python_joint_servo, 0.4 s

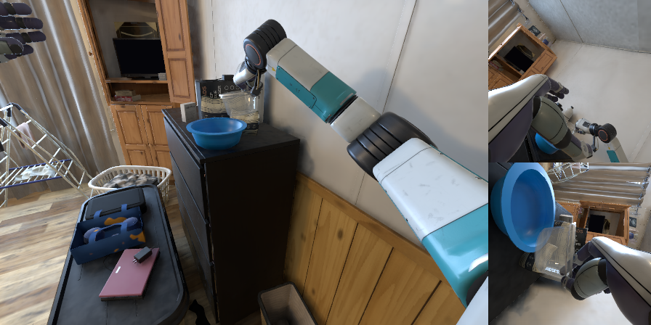R joints 92 43 -53 74 -144 72 153, 739 -395 184, 41 -70 -58, 88 48 4, 0, tips 14 40 121, 26 51 120, 5 54 122, -8 28 65, -17 31 57. L joints 57 14 0 112 73 -62 62, 534 65 310, -2 -100 4, -93 1 -37, 93, tips 15 10 122, 21 -103 119, 4 -105 123, -13 -106 119, -28 -101 98. Torso joints 352. Camera 139 -42 276, 79 -41 -45, -46 -89 0
right.servo_j([1.609, 0.745, -0.924, 1.286, -2.518, 1.262, 2.668])
right.gripper.move(0.000)
right.move_thumb(0.014, 0.040, 0.121)
right.move_index(0.026, 0.051, 0.120)
right.move_middle(0.005, 0.054, 0.122)
right.move_ring(-0.008, 0.028, 0.065)
right.move_little(-0.017, 0.031, 0.057)
left.servo_j([1.002, 0.248, -0.002, 1.954, 1.271, -1.080, 1.076])
left.gripper.move(0.093)
left.move_thumb(0.015, 0.010, 0.122)
left.move_index(0.021, -0.103, 0.119)
left.move_middle(0.004, -0.105, 0.123)
left.move_ring(-0.013, -0.106, 0.119)
left.move_little(-0.028, -0.101, 0.098)
torso.move(0.352)

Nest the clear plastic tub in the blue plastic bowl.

right.servo_j([1.561, 0.656, -0.944, 1.341, -2.582, 1.277, 2.756])
right.move_thumb(0.020, 0.070, 0.104)
right.move_index(0.021, 0.040, 0.115)
right.move_middle(0.005, 0.040, 0.115)
right.move_ring(-0.008, 0.029, 0.063)
right.move_little(-0.017, 0.031, 0.058)
left.servo_j([1.002, 0.248, -0.003, 1.955, 1.271, -1.080, 1.077])
